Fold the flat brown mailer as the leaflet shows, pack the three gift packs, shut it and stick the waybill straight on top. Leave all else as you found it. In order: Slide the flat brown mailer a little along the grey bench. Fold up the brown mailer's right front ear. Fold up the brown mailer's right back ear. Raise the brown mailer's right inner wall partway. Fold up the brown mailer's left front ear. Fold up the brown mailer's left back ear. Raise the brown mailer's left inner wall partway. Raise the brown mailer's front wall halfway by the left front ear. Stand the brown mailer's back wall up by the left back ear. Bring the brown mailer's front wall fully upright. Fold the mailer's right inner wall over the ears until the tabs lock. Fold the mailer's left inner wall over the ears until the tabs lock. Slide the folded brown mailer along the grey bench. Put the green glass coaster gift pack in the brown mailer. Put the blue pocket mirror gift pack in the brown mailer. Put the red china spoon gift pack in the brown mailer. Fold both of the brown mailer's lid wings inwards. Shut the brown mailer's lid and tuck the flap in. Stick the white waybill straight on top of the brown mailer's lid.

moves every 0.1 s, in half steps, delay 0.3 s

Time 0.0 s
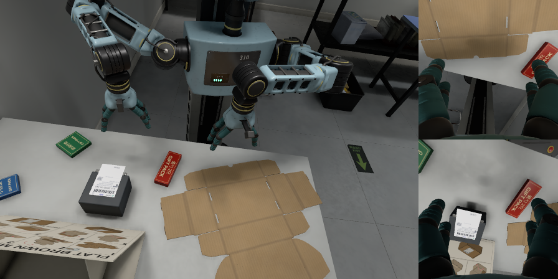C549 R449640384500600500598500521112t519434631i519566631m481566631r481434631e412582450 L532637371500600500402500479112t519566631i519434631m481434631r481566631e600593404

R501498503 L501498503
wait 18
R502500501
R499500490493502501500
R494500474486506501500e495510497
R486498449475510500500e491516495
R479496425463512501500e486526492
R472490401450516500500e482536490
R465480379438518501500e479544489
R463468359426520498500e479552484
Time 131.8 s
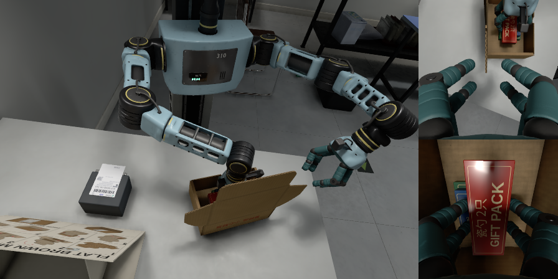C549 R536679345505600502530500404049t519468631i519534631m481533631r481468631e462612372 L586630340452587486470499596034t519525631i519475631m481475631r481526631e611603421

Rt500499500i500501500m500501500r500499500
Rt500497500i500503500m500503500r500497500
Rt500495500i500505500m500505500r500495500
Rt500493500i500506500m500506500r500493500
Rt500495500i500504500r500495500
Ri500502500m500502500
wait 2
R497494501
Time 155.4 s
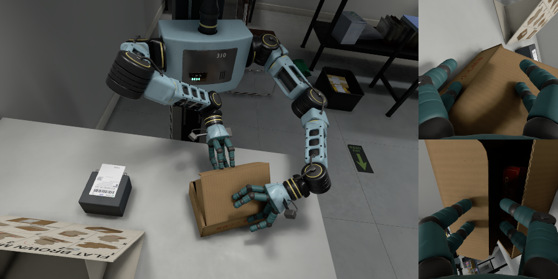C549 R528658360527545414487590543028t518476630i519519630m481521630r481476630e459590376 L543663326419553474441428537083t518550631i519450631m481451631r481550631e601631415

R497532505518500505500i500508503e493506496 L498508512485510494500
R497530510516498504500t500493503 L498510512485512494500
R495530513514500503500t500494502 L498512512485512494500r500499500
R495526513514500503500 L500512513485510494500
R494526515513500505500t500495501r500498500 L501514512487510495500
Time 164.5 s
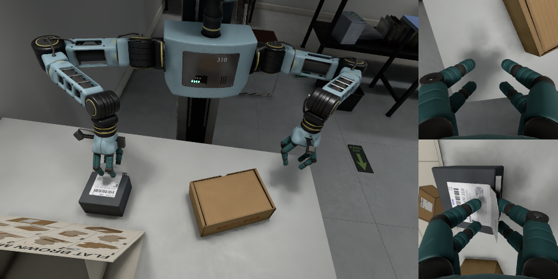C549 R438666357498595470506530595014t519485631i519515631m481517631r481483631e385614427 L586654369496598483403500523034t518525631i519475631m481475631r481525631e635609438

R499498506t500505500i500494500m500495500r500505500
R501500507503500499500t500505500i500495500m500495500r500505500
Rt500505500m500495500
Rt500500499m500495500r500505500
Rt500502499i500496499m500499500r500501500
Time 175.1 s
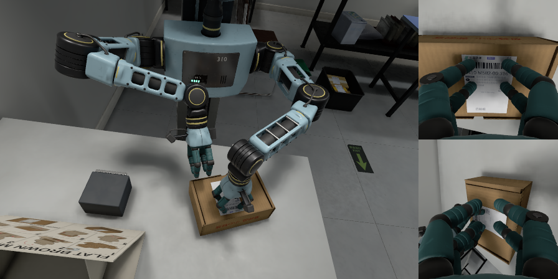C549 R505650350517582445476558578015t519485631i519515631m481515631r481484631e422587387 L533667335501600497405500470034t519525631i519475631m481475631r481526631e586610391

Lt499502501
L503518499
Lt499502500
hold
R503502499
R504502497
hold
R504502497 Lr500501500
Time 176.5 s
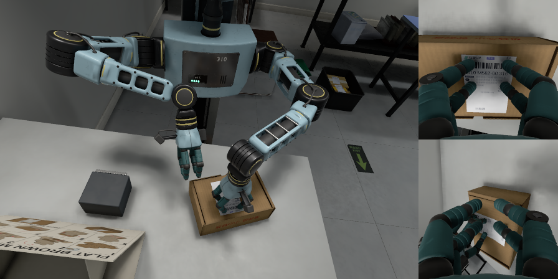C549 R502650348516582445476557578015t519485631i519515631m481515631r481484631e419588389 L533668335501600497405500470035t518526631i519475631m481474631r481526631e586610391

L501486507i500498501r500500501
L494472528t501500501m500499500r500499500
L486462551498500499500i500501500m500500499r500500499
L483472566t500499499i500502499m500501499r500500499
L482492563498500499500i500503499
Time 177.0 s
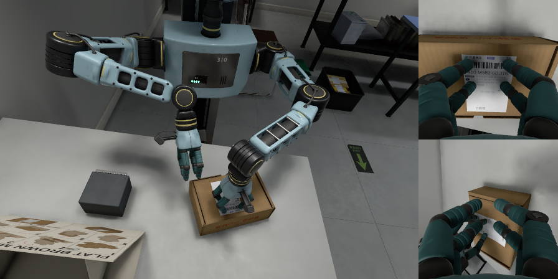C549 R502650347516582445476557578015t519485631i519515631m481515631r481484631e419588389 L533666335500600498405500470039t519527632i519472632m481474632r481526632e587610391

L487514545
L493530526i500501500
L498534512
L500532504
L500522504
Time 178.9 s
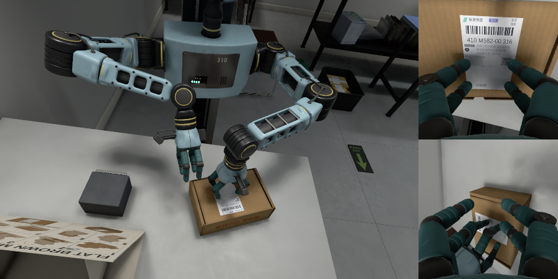C549 R501648347516582445476557578049t519467631i519531631m481531631r481469631e418587390 L532663347500600499405500470057t518539631i519465631m481463632r481537632e595607394

R494478499 L609450546493500496500
R494478499 L611450547493500496500
R493478501 L605454545493500496500
R496484500 L577466535495500497500
hold
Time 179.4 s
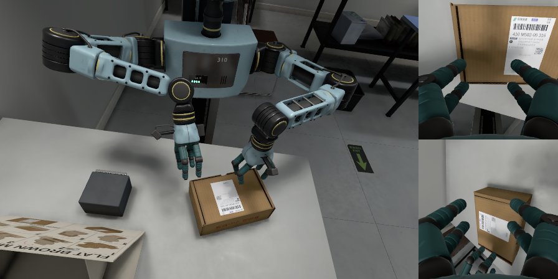C549 R500643347516582445476557578058t519463631i519537631m481537631r481463631e416586391 L552652355502600493405499470059t518538631i519463631m481463631r481537631e614603406

hold
hold
hold
L501498503
hold
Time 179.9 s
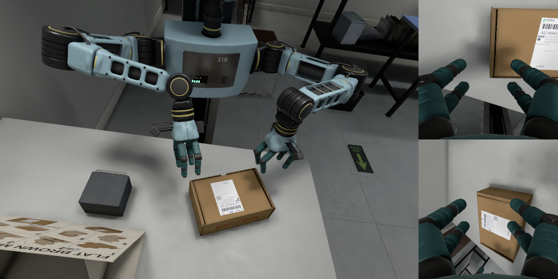C549 R499641347516582445476557578058t519463631i519537631m481537631r481463631e416586392 L564647359503599490405500470059t518538631i519463631m481463631r481537631e621603413

hold
R498498504
R497498505
hold
hold
hold
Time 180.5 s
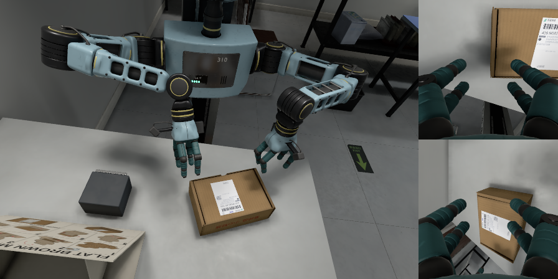C549 R499641347516582445476557578058t519463631i519537631m481537631r481463631e416586392 L564647359503599490405500470059t518538631i519463631m481463631r481537631e621603413

hold
hold
hold
hold
hold
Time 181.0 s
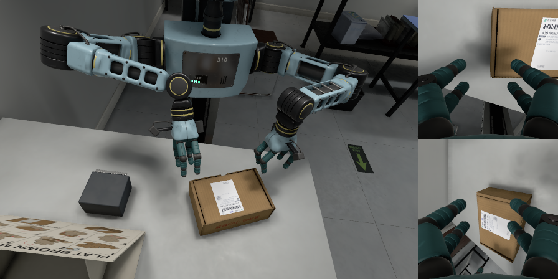C549 R499641347516582445476557578058t519463631i519537631m481537631r481463631e415586392 L564647359503599490405500470059t518538631i519463631m481463631r481537631e621603413

hold
hold
hold
hold
hold
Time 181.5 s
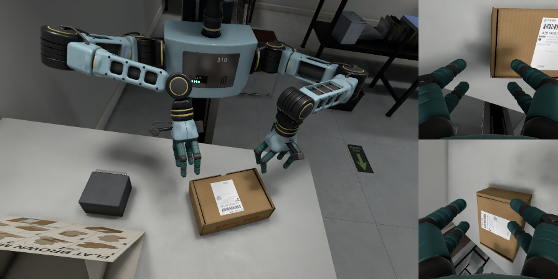C549 R499641347516582445476557578058t519463631i519537631m481537631r481463631e415586392 L564647360503599490405500470059t518538631i519463631m481463631r481537631e621603413

done
